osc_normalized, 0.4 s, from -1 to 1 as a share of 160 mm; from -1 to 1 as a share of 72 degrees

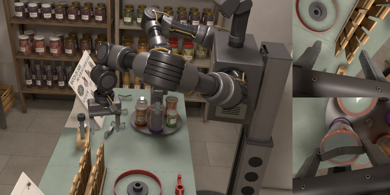R 363 -55 149, -1 0 -100, 13 -99 0, 82. L 501 390 301, 0 0 -100, 92 39 0, 77. Base. Camera 223 1322 993, 12 -86 -50, -99 -16 4

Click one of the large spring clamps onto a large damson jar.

[-0.003, 0.003, -0.018, -0.002, -0.002, 0.000, -0.32, 0.000, 0.000, 0.000, 0.000, 0.000, 0.000, -0.40, 0.000, 0.000, 0.000]
